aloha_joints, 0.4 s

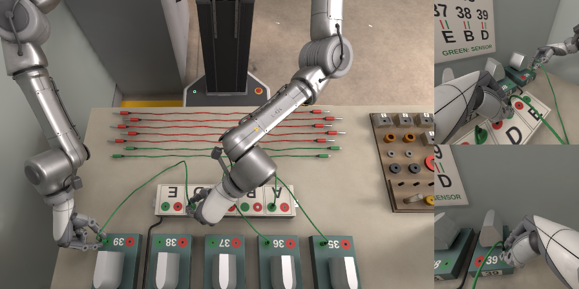R joints 60 51 -94 61 44 -5 103, 832 -336 80, 20 54 -82, 94 -35 0, 0, tips 17 39 135, 18 61 136, 7 49 67, -11 47 60. L joints 50 14 -47 67 58 -44 33, 738 -91 93, -21 -54 -82, -93 37 0, 0, tips 17 -40 135, 18 -63 136, 7 -49 67, -11 -46 60. Torso joints 829. Base. Camera 888 8 844, -40 -4 -92, -1 100 -4
[0.878, 0.238, -0.814, 1.166, 1.011, -0.773, 0.570, 0.00, 0.017, -0.040, 0.135, 0.018, -0.063, 0.136, 0.007, -0.049, 0.067, -0.011, -0.046, 0.060, 1.046, 0.885, -1.634, 1.071, 0.766, -0.091, 1.800, 0.00, 0.017, 0.039, 0.135, 0.018, 0.061, 0.136, 0.007, 0.049, 0.067, -0.011, 0.047, 0.060, 0.829, 0.000, 0.000, 0.000]

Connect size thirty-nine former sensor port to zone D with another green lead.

[0.875, 0.227, -0.816, 1.135, 1.023, -0.755, 0.543, 0.00, 0.019, -0.057, 0.130, 0.019, -0.047, 0.131, 0.007, -0.049, 0.068, -0.011, -0.046, 0.060, 1.034, 0.867, -1.630, 1.044, 0.767, -0.080, 1.792, 0.00, 0.019, 0.054, 0.130, 0.020, 0.045, 0.130, 0.007, 0.049, 0.067, -0.011, 0.047, 0.060, 0.829, 0.000, 0.000, 0.000]
